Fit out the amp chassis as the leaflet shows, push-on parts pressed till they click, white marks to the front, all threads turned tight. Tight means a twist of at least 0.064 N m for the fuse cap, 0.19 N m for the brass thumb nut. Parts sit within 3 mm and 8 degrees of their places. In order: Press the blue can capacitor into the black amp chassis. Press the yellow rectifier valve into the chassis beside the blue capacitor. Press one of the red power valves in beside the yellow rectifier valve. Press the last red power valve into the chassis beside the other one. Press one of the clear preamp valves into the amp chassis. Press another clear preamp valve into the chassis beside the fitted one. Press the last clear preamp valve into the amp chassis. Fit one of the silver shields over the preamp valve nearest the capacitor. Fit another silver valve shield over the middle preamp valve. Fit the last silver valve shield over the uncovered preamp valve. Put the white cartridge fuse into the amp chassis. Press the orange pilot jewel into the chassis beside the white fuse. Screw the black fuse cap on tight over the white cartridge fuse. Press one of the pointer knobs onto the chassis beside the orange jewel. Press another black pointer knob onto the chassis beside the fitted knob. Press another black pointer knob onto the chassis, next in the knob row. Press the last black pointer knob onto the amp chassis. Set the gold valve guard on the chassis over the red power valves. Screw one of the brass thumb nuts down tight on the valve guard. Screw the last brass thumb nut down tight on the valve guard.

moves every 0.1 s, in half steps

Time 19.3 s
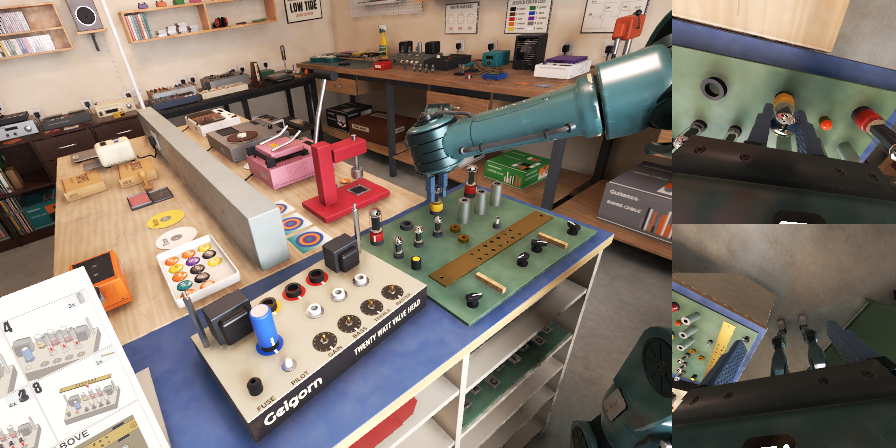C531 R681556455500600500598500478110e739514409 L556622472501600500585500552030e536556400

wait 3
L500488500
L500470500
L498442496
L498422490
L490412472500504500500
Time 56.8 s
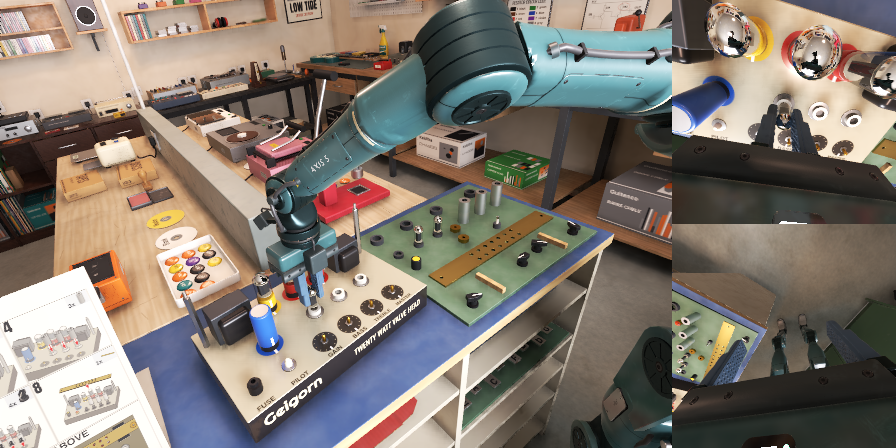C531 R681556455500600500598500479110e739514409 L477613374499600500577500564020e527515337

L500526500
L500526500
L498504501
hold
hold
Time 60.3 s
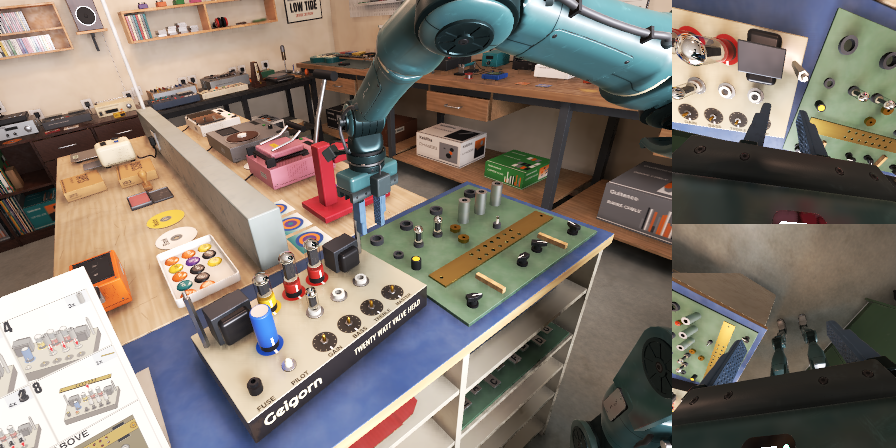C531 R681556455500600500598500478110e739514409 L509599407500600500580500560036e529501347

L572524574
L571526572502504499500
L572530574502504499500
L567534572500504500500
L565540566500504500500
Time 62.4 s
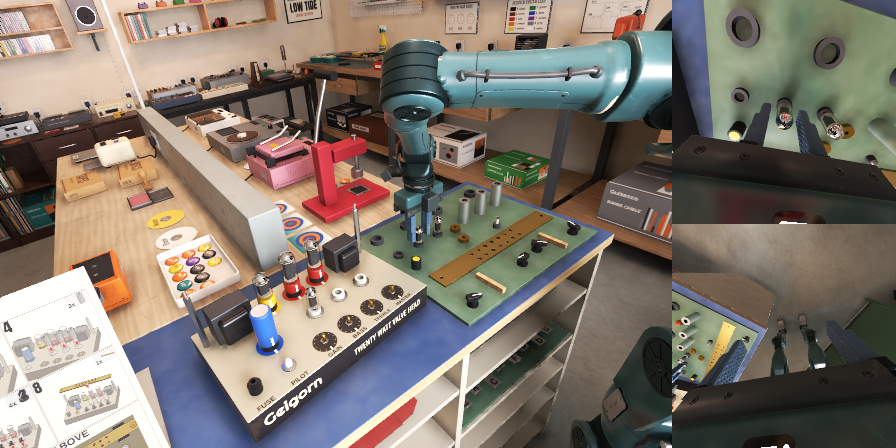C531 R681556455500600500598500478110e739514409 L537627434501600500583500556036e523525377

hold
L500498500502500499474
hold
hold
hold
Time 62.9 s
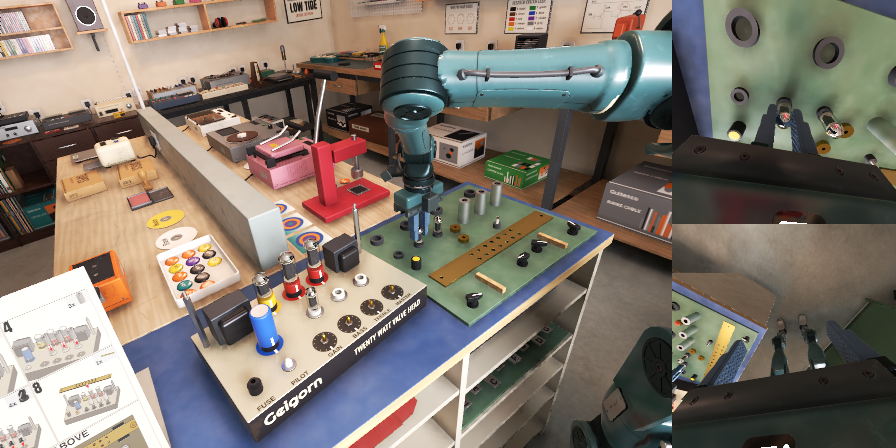C531 R681556455500600500598500478110e739514409 L537626434501600500583499556020e523524376

hold
hold
L498488501
L499472498
L495454483
L488446462
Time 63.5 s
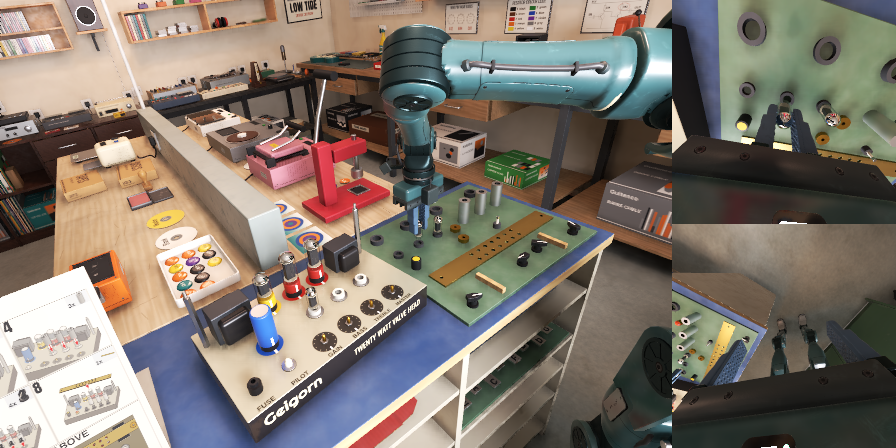C531 R681556455500600500598500478110e739514409 L536619432501600501583499556020e523521374

L472452438498498501500e505442444
L456464421
L444472417500496500500
L436478420500494500500
L431480425
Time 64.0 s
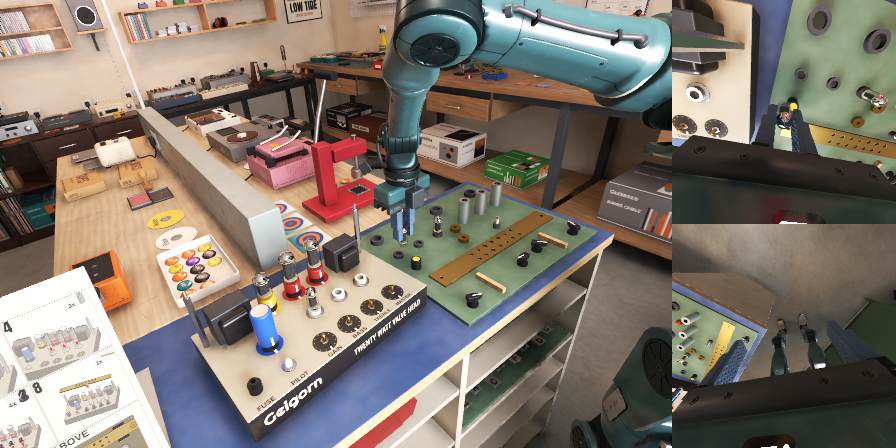C531 R681556455500600500598500479110e739515409 L525611414501600500581499558020e526505358

L427482429498496501500
L423484430498494501500
L421486431500494500500
L420488434500496500500
L419490436498496501500
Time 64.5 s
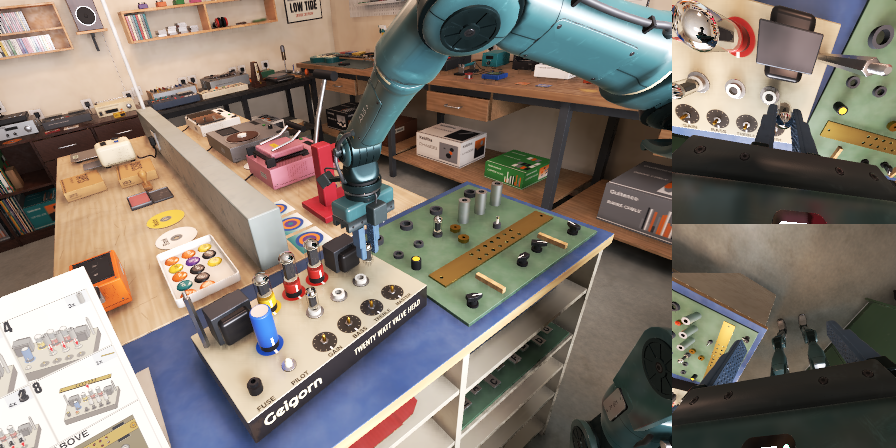C531 R681556455500600500598500478110e739515409 L502607394501600500579499562020e529501347

L422496437498496501500
L428504443500496500500
L450512458
L469518474
L486514488
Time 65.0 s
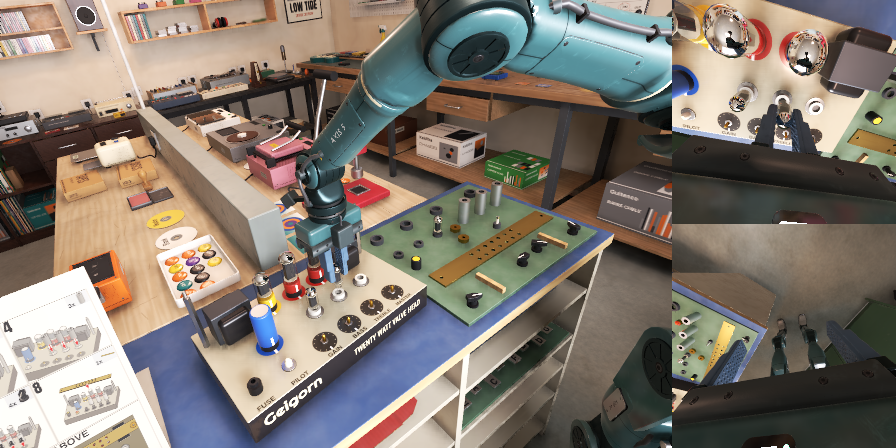C531 R681556455500600500598500478110e739515409 L488609383501600500577499564020e529505342

hold
hold
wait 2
L500502500
L502508499
L502512499
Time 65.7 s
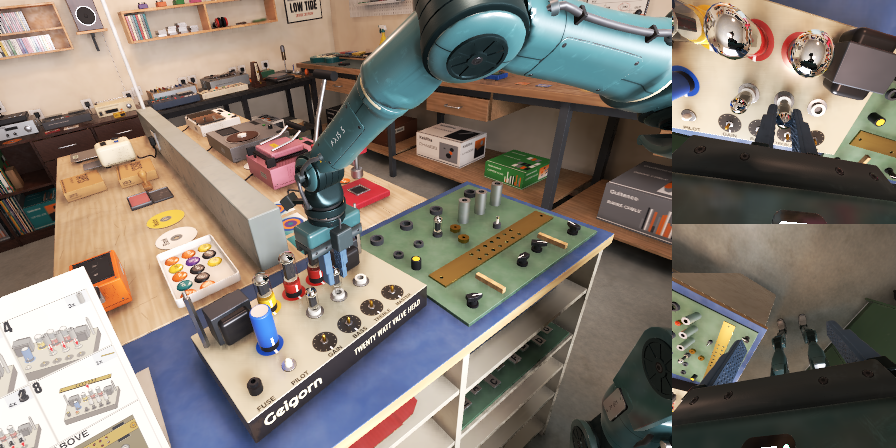C531 R681556455500600500598500478110e739515409 L488610383500600500577500564020e528506342

L502512499
L500510500
L500512500
L500514500
L500516500
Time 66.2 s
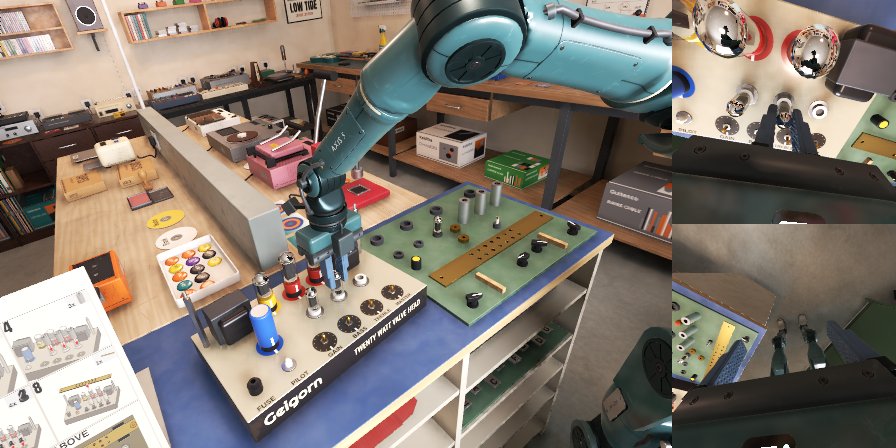C531 R681556455500600500598500478110e739514409 L489612383500600500577500564020e528507343

L500520500
L500524500
L500526500
L498498501
hold
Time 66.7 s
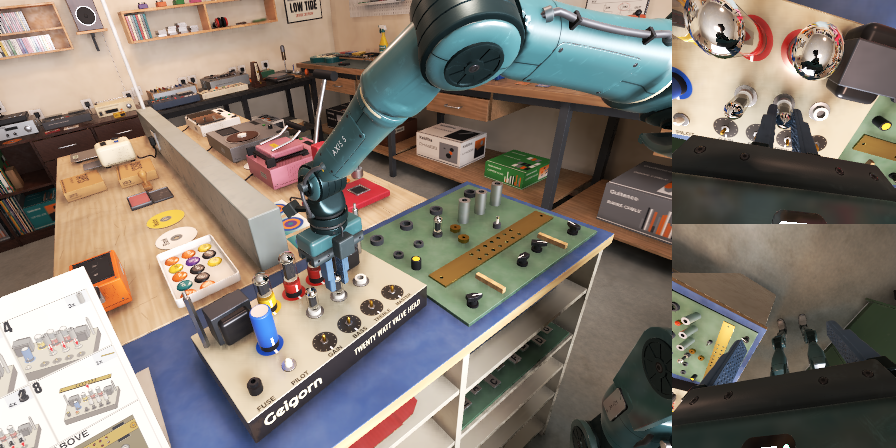C531 R681556455500600500598500478110e739515409 L489614383500600500577500564020e527508343

hold
L500496500
hold
hold
L500498500500498500510
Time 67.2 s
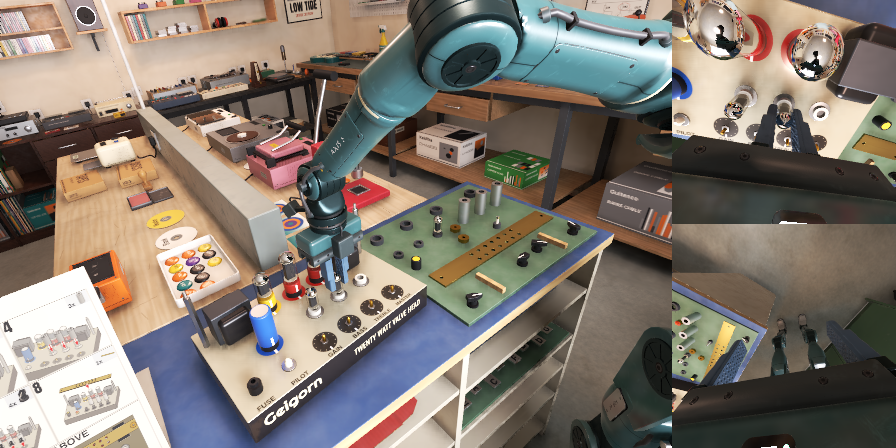C531 R681556455500600500598500479110e739515409 L489614383501600500577500564021e528508343

L500500500500498500508
hold
hold
hold
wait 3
L500480500
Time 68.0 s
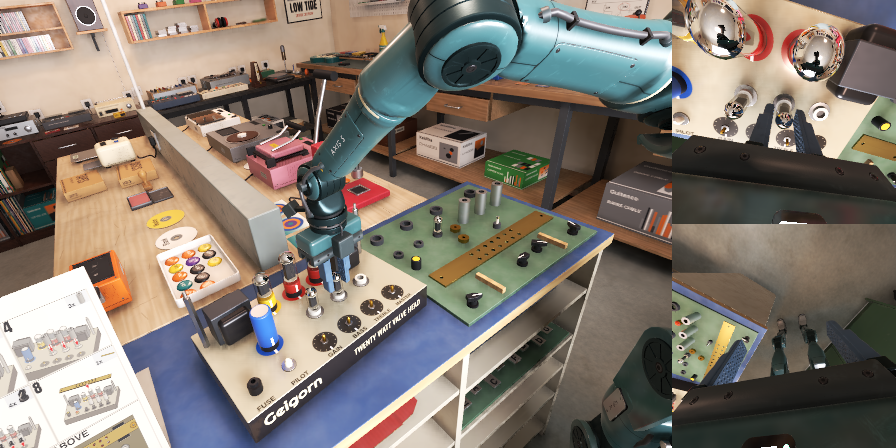C531 R681556455500600500598500478110e739515409 L489614383501600500577500564028e527508343

L502456499
L502428499
L507414506500502500508
L529426527
L553456554500502500500
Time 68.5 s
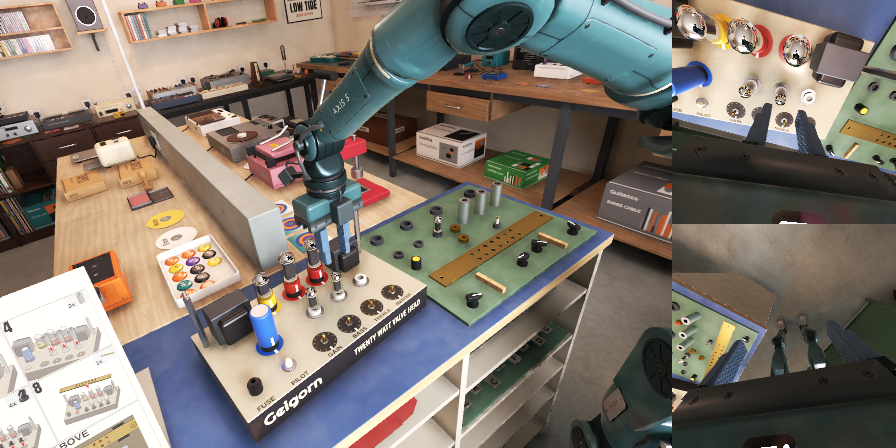C531 R681556455500600500598500478110e739515409 L491597385500600500577500564036e532499339

L568486569500502500500
L572504574500504500500
L574514573
L574518573502504499500
L574522573502504499500
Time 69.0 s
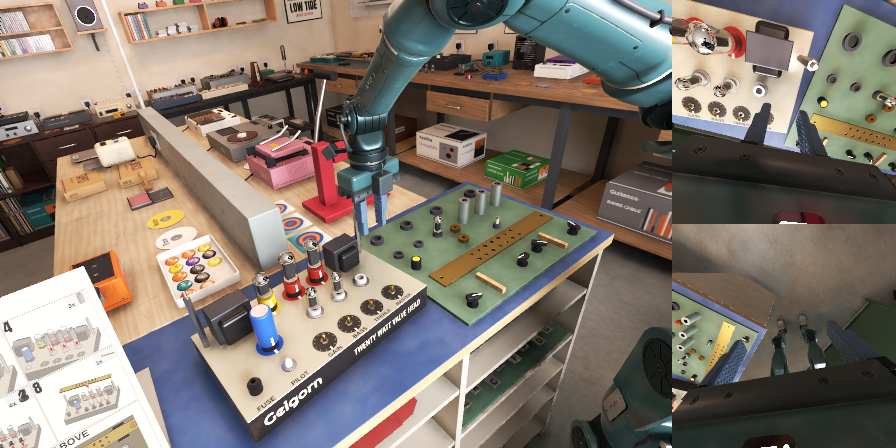C531 R681556455500600500598500478110e739514409 L510597404500600500579500562036e531496348

L574524573500506500500
L572524574500506500500
L572526574
L574528573502504499500
L573528569502504499500
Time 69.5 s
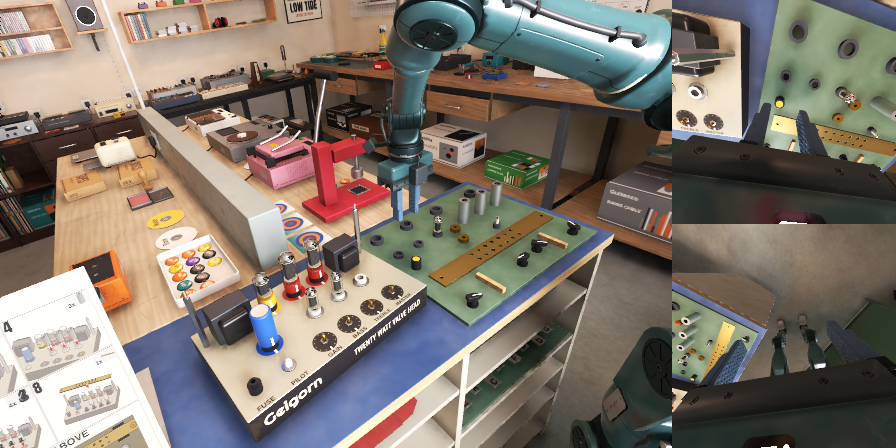C531 R681556455500600500598500478110e739514409 L529603423500600500581500558036e527503363

L571528570500504500500
L568530569500504500500
L567534567
L560536560502502499500
L544536542
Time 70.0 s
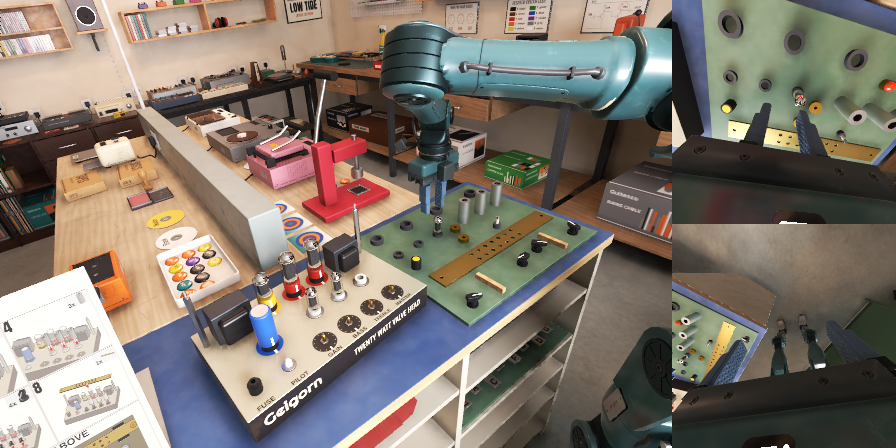C531 R681556455500600500598500479110e739514409 L546611439500600500583500556036e524522377

L526530526
L512518512
hold
hold
hold
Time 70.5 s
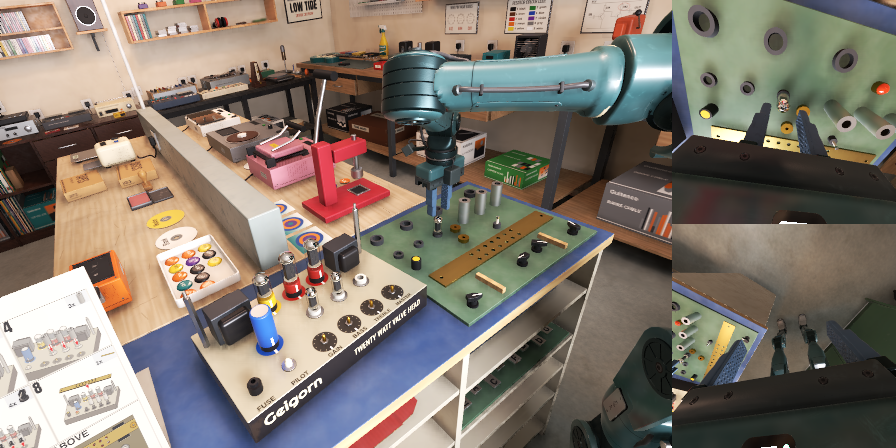C531 R681556455500600500598500478110e739515409 L551616444500600501583500555036e524528381

L499510498
L499522498497500499500
L499536498
L500540500
L500536500
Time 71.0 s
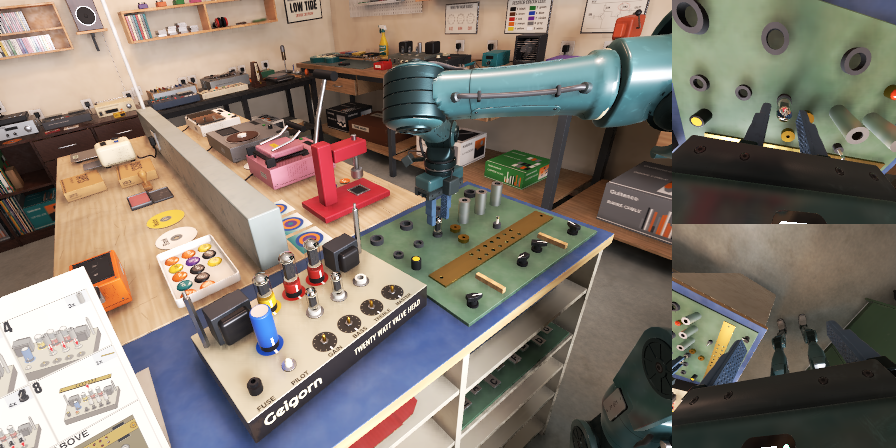C531 R681556455500600500598500478110e739515409 L551623444501600499583500555036e524531383

L500530500
L499518498
L500506500
hold
L500498500500500500474
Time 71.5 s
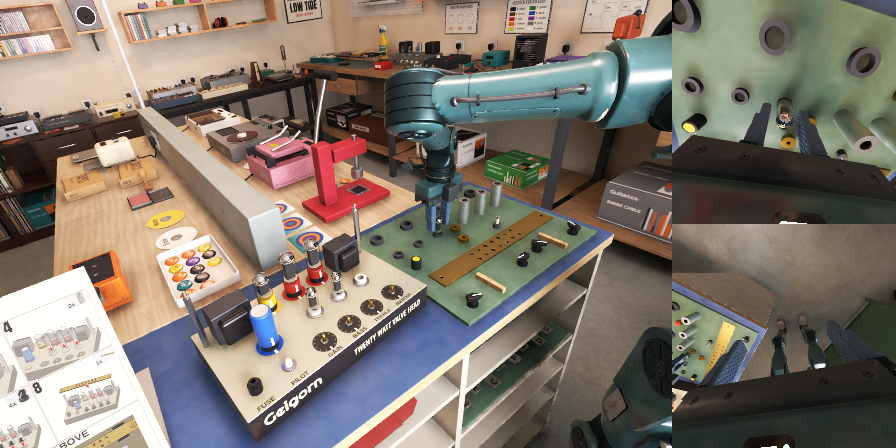C531 R681556455500600500598500478110e739515409 L550626443501600499583500555035e524534383

L500500500
hold
hold
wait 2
L500488500
L497472499
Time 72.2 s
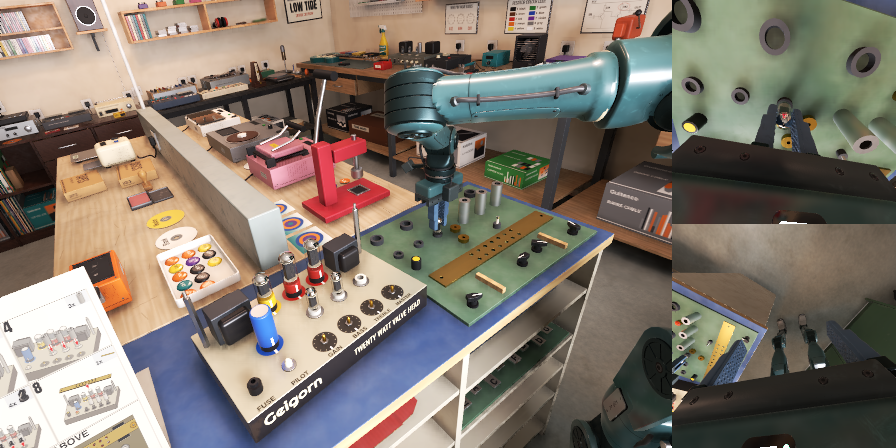C531 R681556455500600500598500478110e739515409 L550626443501600499583500555020e524533383

L485458485
L468454466
L449460446500498500500
L436470436
L431476429500496500500e508422451
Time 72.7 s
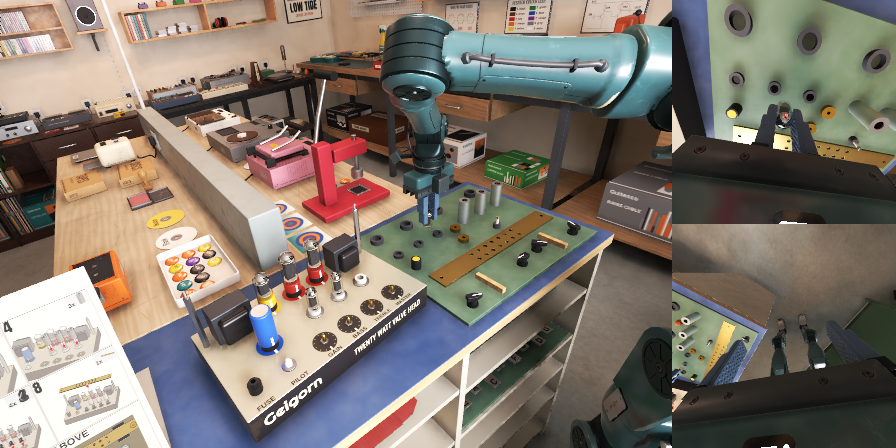C531 R681556455500600500598500478110e739515409 L541616433501600500583500556020e524516375

L429478428500496500500
L429478430500494500500
L429478428498494501500
L429480428498494501500
L428482426
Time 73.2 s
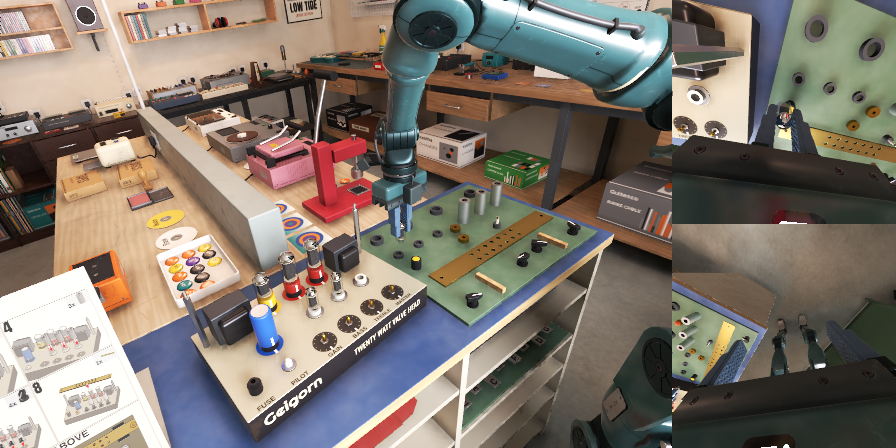C531 R681556455500600500598500478110e739514409 L522610414500600499580500560020e527500362

L428484426500496500500
L428486426500494500500
L431492429
L436500436498498501500
L452510453498498501500
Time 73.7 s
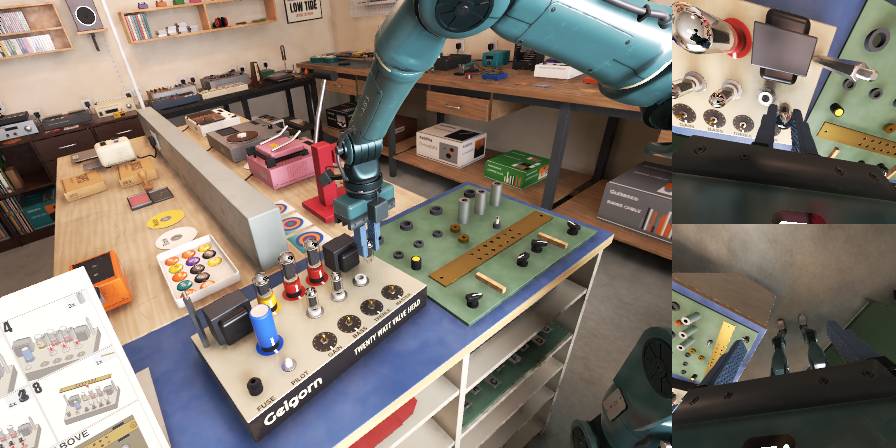C531 R681556455500600500598500478110e739514409 L503607396500600500578500563020e530498351

L473518472
L488514488
hold
hold
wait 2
L500502500
